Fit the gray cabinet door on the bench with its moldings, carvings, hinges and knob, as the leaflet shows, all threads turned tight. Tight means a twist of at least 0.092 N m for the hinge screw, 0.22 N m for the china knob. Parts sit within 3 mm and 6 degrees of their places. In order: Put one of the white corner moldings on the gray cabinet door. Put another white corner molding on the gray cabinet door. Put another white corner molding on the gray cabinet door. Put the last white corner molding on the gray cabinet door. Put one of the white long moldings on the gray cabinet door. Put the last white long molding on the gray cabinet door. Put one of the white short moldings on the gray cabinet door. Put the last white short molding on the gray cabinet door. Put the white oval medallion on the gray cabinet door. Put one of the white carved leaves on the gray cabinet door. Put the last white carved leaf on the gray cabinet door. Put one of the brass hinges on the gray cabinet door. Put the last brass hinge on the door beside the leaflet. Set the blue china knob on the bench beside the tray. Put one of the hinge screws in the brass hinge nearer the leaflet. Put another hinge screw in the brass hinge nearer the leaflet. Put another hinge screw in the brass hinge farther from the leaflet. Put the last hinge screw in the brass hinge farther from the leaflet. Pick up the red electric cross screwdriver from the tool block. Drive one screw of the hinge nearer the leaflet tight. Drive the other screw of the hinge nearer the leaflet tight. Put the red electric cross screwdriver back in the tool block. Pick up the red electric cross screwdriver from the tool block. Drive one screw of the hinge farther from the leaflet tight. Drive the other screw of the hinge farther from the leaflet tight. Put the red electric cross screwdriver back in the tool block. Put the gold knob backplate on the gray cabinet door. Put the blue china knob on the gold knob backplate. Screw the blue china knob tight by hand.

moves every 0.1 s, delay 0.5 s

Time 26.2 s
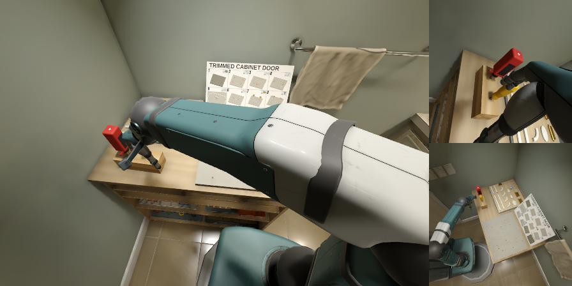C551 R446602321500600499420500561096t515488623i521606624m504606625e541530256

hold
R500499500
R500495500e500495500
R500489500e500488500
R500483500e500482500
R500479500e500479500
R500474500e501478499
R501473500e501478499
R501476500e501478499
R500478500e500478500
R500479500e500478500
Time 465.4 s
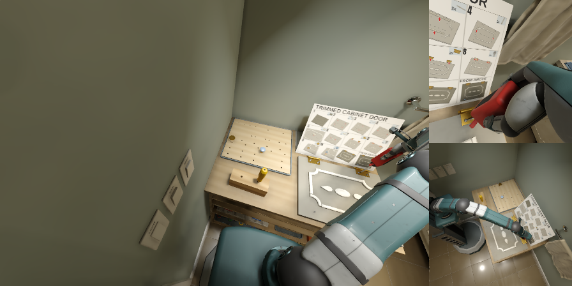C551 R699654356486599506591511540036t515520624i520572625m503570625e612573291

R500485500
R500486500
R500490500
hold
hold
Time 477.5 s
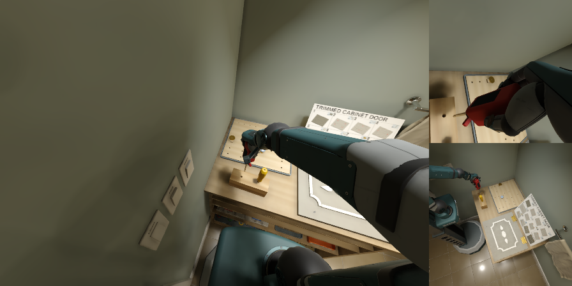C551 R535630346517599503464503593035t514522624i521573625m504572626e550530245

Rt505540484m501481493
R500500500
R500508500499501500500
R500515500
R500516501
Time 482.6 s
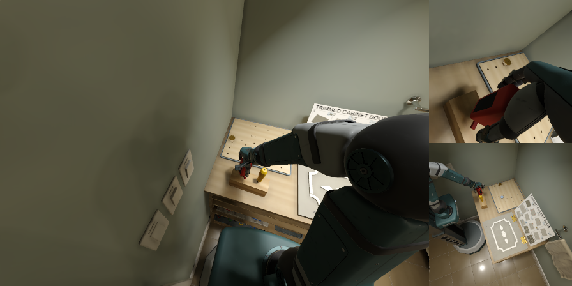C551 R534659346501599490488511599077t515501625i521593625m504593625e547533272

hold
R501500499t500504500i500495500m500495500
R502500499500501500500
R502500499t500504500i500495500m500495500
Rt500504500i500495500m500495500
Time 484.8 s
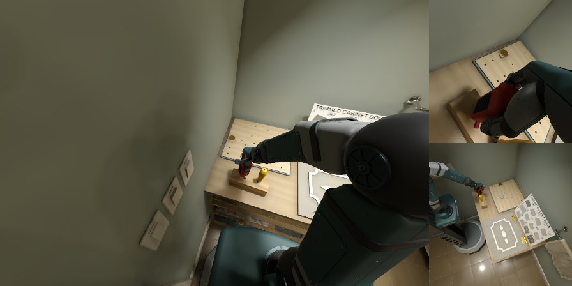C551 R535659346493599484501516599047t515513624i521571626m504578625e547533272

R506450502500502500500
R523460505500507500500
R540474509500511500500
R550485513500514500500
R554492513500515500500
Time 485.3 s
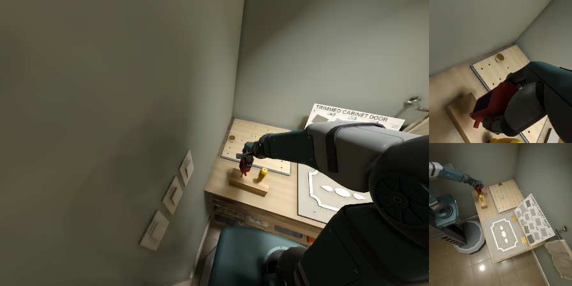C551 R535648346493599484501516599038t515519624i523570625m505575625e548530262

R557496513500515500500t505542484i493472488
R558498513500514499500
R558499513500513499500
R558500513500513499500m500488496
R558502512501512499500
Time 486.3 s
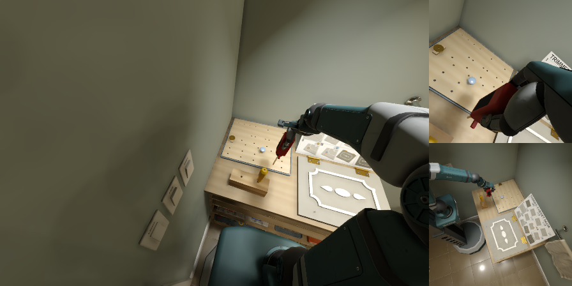C551 R576629356487598488539516591036t519519624i514570625m503571624e553530260

R557506512501509499500
R556508512500508499500
R555509512500507499500t507542484i491475489m500485495
R555511512501507499500t510542484i490476490
R552513511501507499500
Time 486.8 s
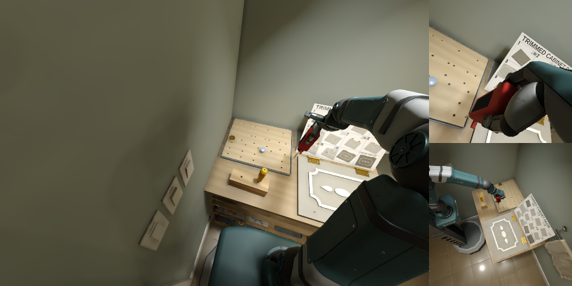C551 R607631364486599492557515580037t516519624i525569626m505573625e564535275

R547515510501506499500t512542484i495473489m499485495
R537516507500504499500
R525518505500503499500
R513518502
R505516501t509542484i491472488
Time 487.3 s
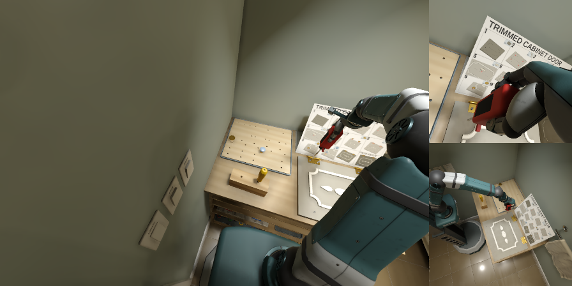C551 R635635371485599494568515572036t510519624i524568625m505574625e579544287

R501512499
R500508499
R500504500i505472489m501493498
R500501500500500500500
Rt499542484i504471489
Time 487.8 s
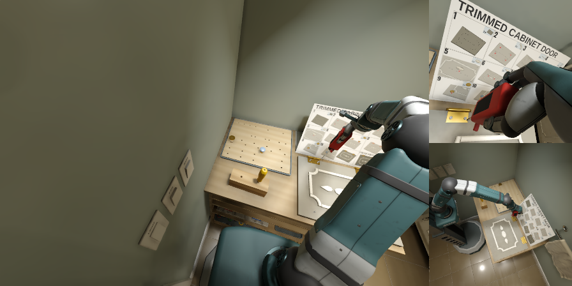C551 R648643374485599495572515568036t514519624i529567625m505573625e586551292

Ri500469488m500492497
hold
R500501500502499498500
R501503500503499496500i493470487m499488496
R501504500
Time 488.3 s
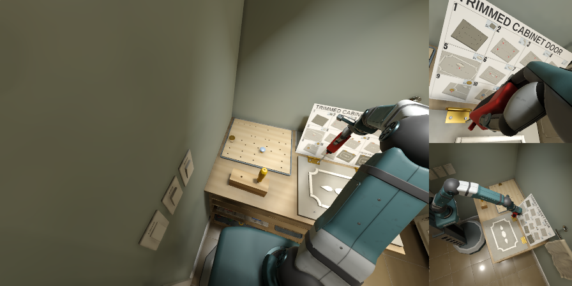C551 R649648374485599495572514568035t521519624i521570625m505570624e587552293

R501503500
R500504500500500500500
R499504500
R499504500
R500503500
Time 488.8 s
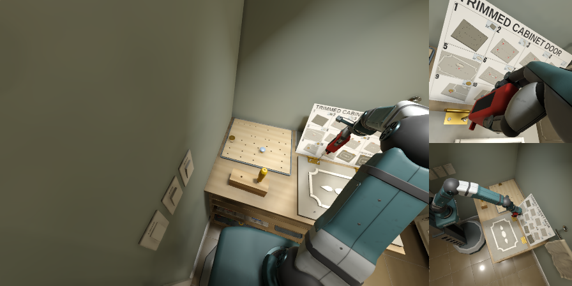C551 R649649374488599497572511569036t515520624i525569626m505572625e587552293

R500505500
R500506500
R500506499
R500506499
R500506499
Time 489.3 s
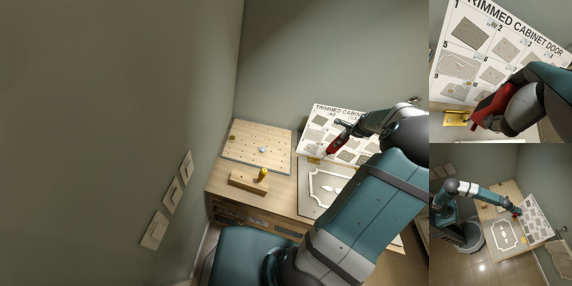C551 R649651374488599498572510569036t516520624i519570625m503571624e587553294

hold
R500506499
Rt503541484i501470488m501490498
hold
hold
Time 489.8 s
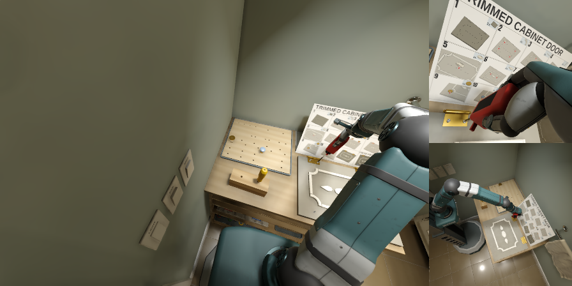C551 R649651374488599498572510569036t516520624i519570625m503571624e588553294

hold
hold
Rt509543484i490473488m499488496
hold
R498505500t511543484i490473488
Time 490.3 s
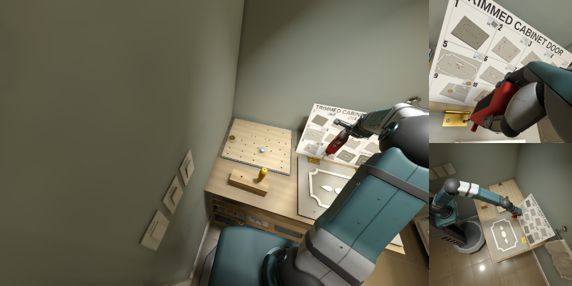C551 R649651374489599498572509569036t515519624i528568625m505572625e588553294

hold
Rt512543483i491472487
hold
hold
R500504500
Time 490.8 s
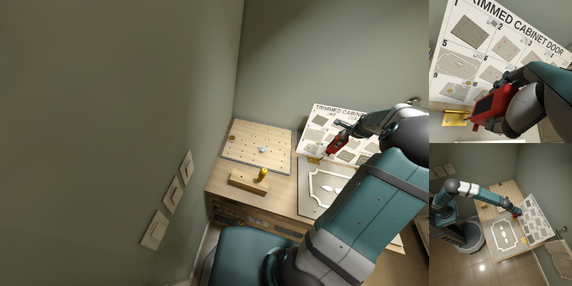C551 R649652374489599498572509569035t512519624i530566625m507573624e588553294

Rt507544483i491470487m499491498
R500504500
hold
R499505500
hold
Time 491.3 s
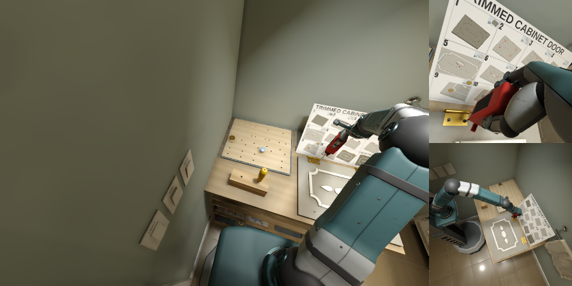C551 R649652374488599498572510569036t517518624i529567625m506571624e588553294

hold
hold
hold
hold
hold
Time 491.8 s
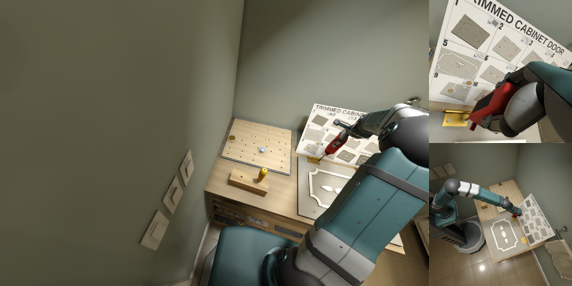C551 R649652374489599498572509569036t518518624i526568625m505570624e588553294

R500505500
hold
hold
R499505499
hold
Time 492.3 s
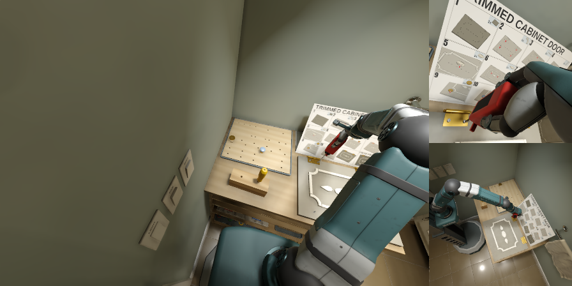C551 R649652374489599498572509569036t519518624i526568625m505570624e588553294

hold
hold
hold
hold
hold
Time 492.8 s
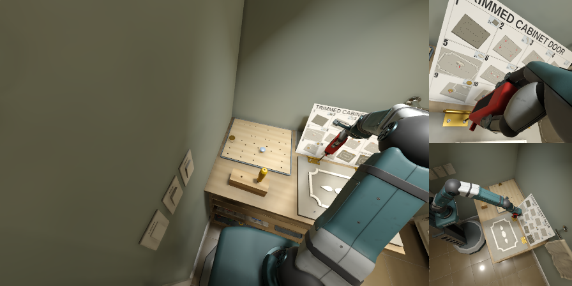C551 R649653374489599498572509569036t519518624i526568625m505570624e588553295

R500505500
hold
hold
hold
hold
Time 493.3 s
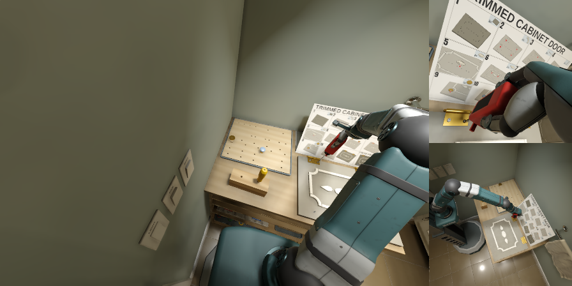C551 R649653374489599498572509569036t519518624i526568625m505570624e588553295

hold
R499503499t505544483i494469486m501492498
hold
hold
R500503500
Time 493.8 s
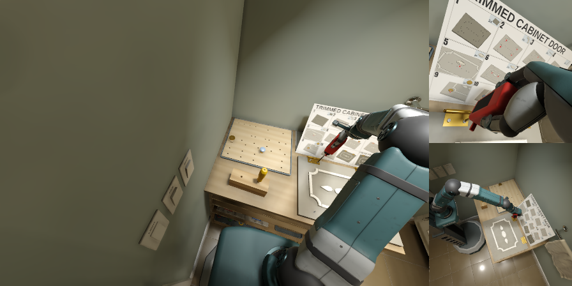C551 R649654374488599498572510569036t519518624i526568625m505570624e588554295

hold
hold
hold
hold
R500503499
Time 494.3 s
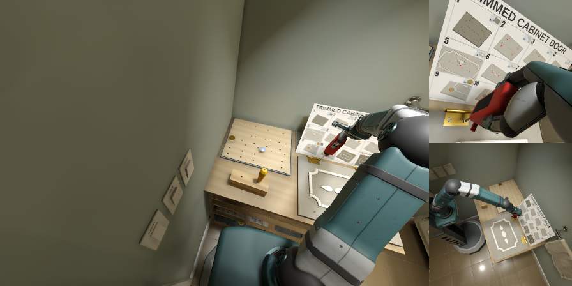C551 R649654374489599498572509569036t517518624i525568625m506571624e588554295

hold
Rt516543483m499488497
Rt521543483
Rt525543483i494473487m498486497
hold
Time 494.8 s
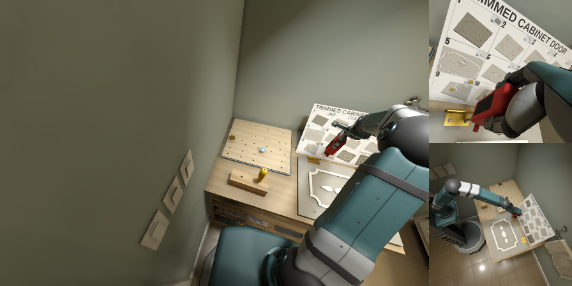C551 R649654375489599498571509570036t509519623i526567625m507574625e588554295

Rt526543482i494472487
hold
hold
R505500495i499474489m498487497
R505497495500502501500
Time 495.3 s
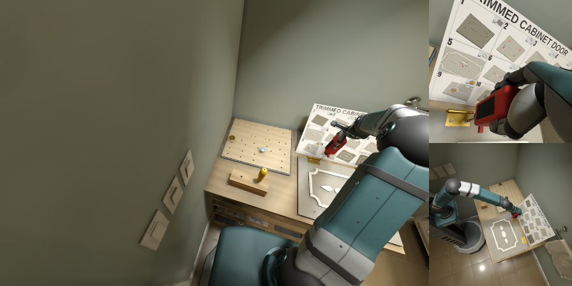C551 R648654375489599498571509570035t504520623i528565625m508575625e587554295

R503496496499499499500
R501496498498495498500
R499496500497493497500
R499496501497493497500
R499496500497493497500
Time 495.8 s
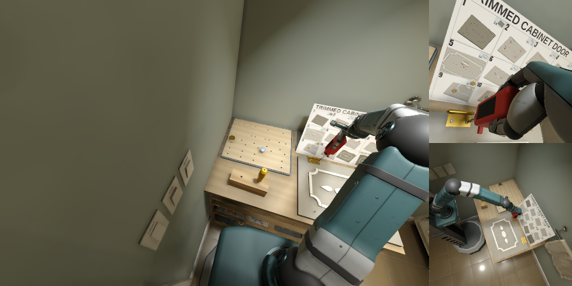C551 R647654375489599498570509571036t505519623i519567625m505574625e587553295

R498496500497492497500t522544482
R496496501497492497500
R496496501497492497500
R495496501497490496500
R493496502497489495500
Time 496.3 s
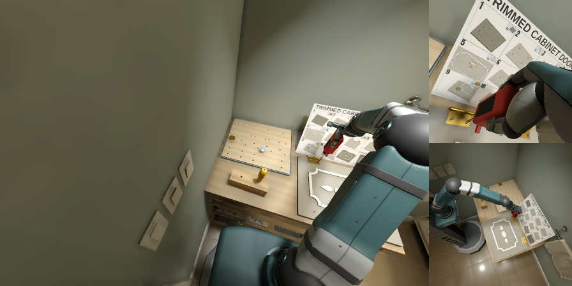C551 R645654377495600492561509579037t510519623i519568625m505573625e586554296

R496495502498493497500
R500495501499498499500
hold
hold
R499495500499496498500t511544482m500492497
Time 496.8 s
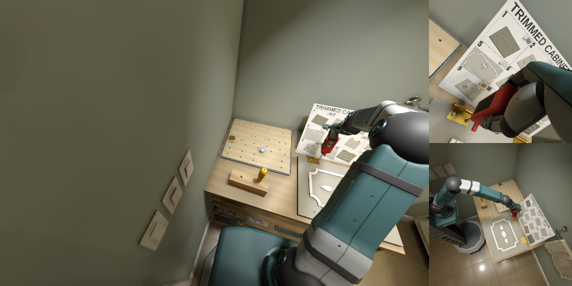C551 R641654378505599486544510589036t517518624i518568625m505570625e584553297

R494496500497491496500
R492497501497489495500
R492497501497489495500
R492497500497490496500t507543483
R493496500497492497500
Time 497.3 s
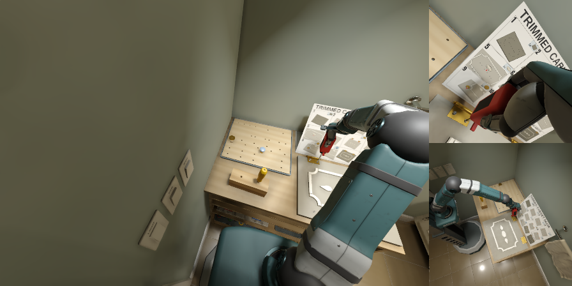C551 R640655378509598484539511592036t519518624i518569625m504570625e583553297

R496496500498495498500t504543483
hold
Rt501542483
hold
Rt500541484i503470489
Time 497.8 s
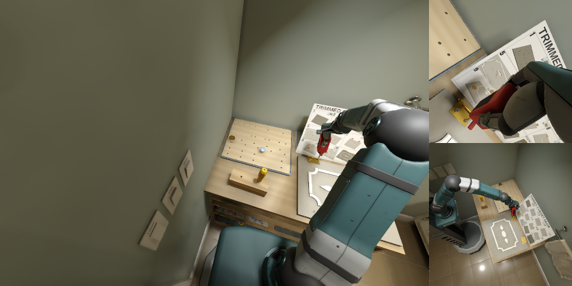C551 R636655379520596482522514597035t523519624i517569625m504569624e581552297

R500495499
R500494499t499541484
hold
R501493499
Rt499541484i505469488
R500493500
R500494499t497540484
hold
Rt496540484i505468488
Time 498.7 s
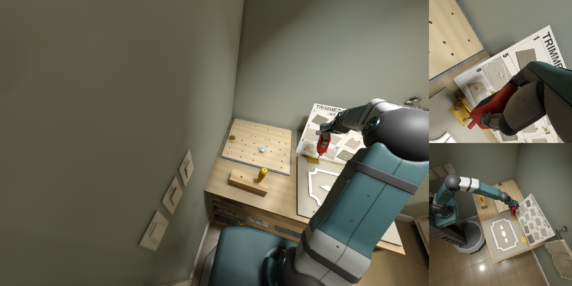C551 R635655379521596482519514597035t521520624i515570625m503569624e581552297

hold
hold
hold
R500492500i497469488m499487496
R500486500
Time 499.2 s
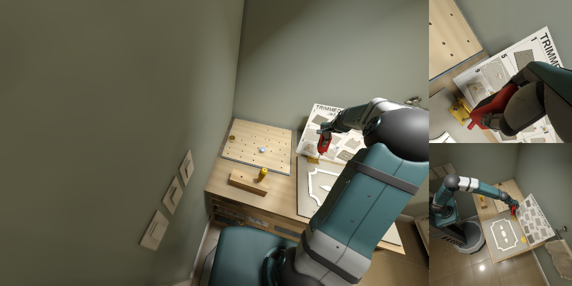C551 R635654379521596481520514597035t519520624i515570625m503570625e581552297

R501485499501503501500
R501488499503507503500
R502491499504511505500
R503494499505514506500
R503495498506516507500t506540485i504468487m501489497
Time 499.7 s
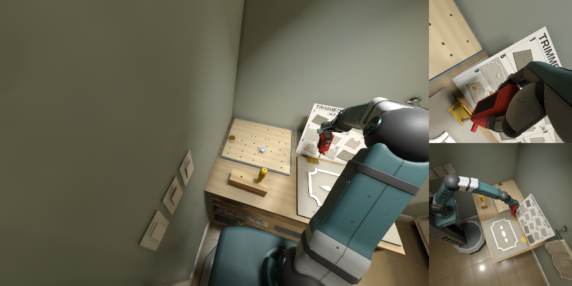C551 R635651379521596482520514597036t511521624i516571625m504573625e580551296

R503496498507516507500
R503496498507516506500
R503496498506515506500t508541484i489477491m499485495
R502497498503509504500t511542484
R501498499t513542484i490477491
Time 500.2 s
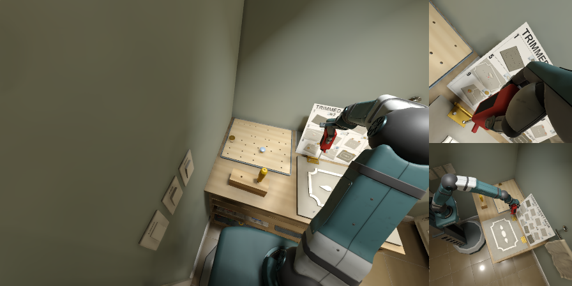C551 R636648379509599486538510592036t512521624i521570626m504573625e580549294

R501499500500501500500t513541484i496473488
hold
Ri496471488m500488497
R500499499500501500500
R502502496503505502500
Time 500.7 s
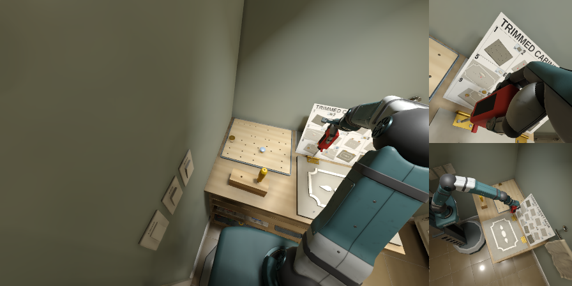C551 R636647378498600493555507583036t510520624i523569626m504573625e580548293

R505505494504509503500t504542484i500470488m501491497
R504505496503508503500
R502504499
R500504500t501542484m501493498
R500504499
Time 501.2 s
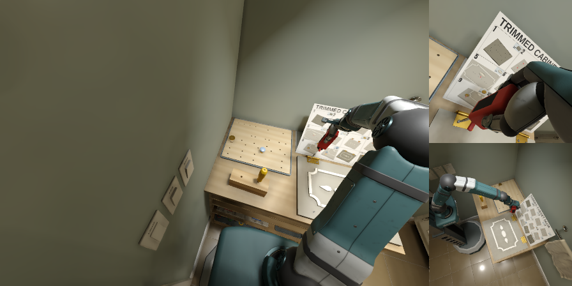C551 R637647378497600495558506581035t519519624i518570625m503570625e581548293

R500504499t500541484i504469488
R500503500
R500503500t499541484
R500503500
hold
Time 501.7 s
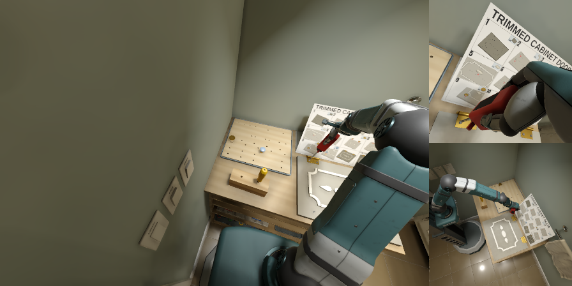C551 R638650377494600498563505577035t519520624i516570625m503569625e582549293

R499504500500500500500i500470488m501490497
hold
R499504499
Rt509540485i493473489m498487496
Rt512541485i491475490
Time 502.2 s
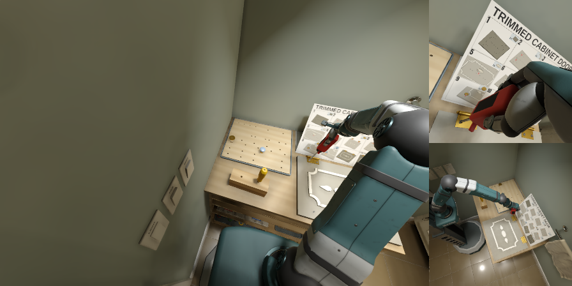C551 R638651377494600498563505577036t513520624i520570625m504571625e582550294

hold
Rt513541485i494473489
hold
Ri501470488m501490497
hold
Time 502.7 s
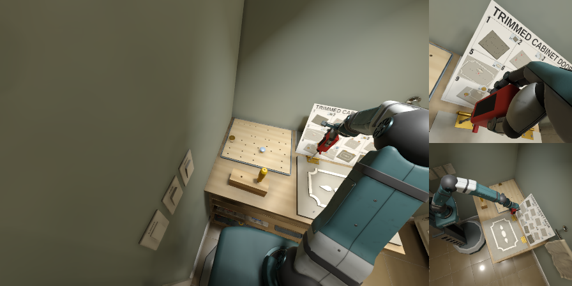C551 R638651377495600499563504578035t508520623i528567625m507573625e582550294

hold
R500503500
hold
Rt509543483i487475489m498487496
R499503500
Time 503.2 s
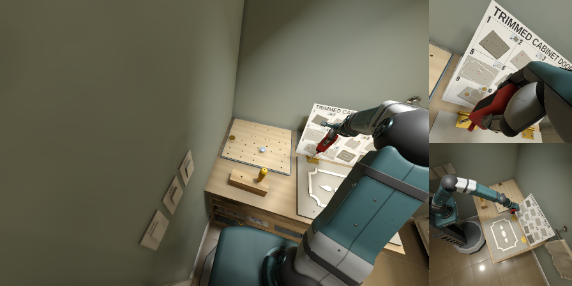C551 R638651377494600499563505577036t518519624i527568625m505571625e582550294

Rt511543483i489473488
hold
R499504500m501491497
Rt501542483i505471489m501495498
Rt497541484m501496499
